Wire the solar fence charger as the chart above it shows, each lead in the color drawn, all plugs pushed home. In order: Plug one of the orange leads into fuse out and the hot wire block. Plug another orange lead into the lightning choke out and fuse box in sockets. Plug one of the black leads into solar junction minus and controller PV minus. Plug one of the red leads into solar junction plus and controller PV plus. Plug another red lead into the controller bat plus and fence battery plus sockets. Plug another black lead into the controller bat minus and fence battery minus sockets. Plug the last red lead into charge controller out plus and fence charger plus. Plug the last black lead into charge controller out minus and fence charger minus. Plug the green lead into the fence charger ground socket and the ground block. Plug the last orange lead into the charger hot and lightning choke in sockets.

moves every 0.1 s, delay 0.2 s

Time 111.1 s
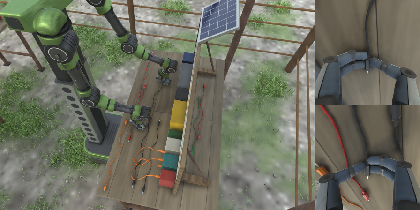C556 R468855438504600499591496459006t500487626i512509629m488511629e404764438 L514855539503600499409503540005t500513626i512491629m488490630e454757542

hold
R500495500 L499494499
R500486501500500499500t500507497i500493497m500492497 L499485499500500499500t500492497i500506497m500507497
R501474503500500495500i500494497 L497472496499500495500t500493497
R500464506500500491500m500492496 L494462493498500489500m500508496
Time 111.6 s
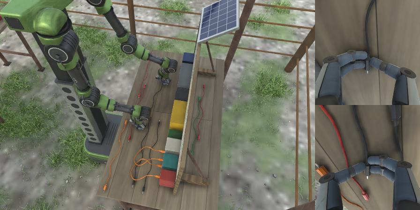C556 R469853438504600499591495459006t500487627i512509630m488511630e403764438 L514853539504600499409504540006t500513627i512491630m488489630e452758542

R499455507500500486500 L491453493498500484500
R498451507500500484500 L492450495497500482500
R498455504500500484500t500507497 L494455497498500483500
R499464502500500487500 L497465499498500486500
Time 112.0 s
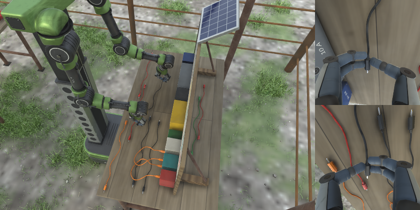C556 R469840440518598499590483459006t500487627i512509630m488511631e391764439 L513839536519598497410519540006t500513627i512491630m488489630e434762544

R501477500500500492500 L500478500499500491500
R501487500500500496500 L501489500499500495500
R500495500500500498500
R499498500 L499498500
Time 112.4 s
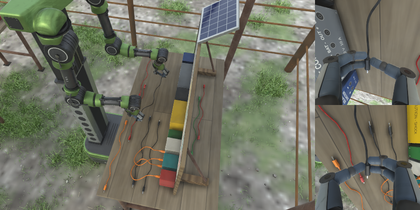C556 R469830440529596499587473459006t500487627i512509630m488511631e383763439 L512830536532595495414531540006t500513627i512491630m488489630e425764545

hold
hold
hold
hold
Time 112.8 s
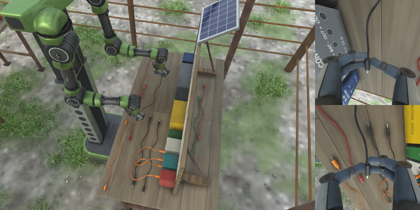C556 R469829440530595499587472459006t500487627i512509630m488511631e382763439 L512829536532595495414531540006t500513627i512491630m488489630e425764546

hold
B500503501
B501511505
B502524511
